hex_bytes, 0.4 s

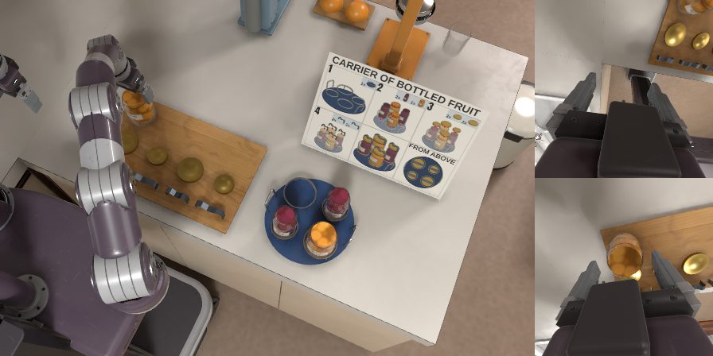R -370 1287 752, 5 99 10, 91 -1 -42, 94. L -605 1148 652, 0 100 0, 91 0 -41, 94. Base. Camera 2330, 0 93 36, 100 0 0

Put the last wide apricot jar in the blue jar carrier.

7BE806A6581080480200E800800800800800800000800800800
